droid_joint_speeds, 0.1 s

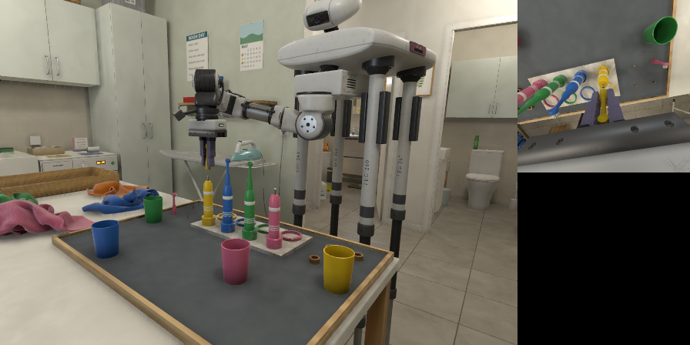R joints 73 100 -77 122 -74 96 -139, 629 -70 209, -1 0 -100, 17 -98 0, 14. Torso joints 687. Base. Camera 1090 669 333, -65 -74 -17, -75 66 2

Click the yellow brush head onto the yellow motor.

[-0.01, 0.00, -0.01, -0.01, -0.01, 0.00, 0.00, 1.00, 0.000, 0.000, 0.000, 0.00]
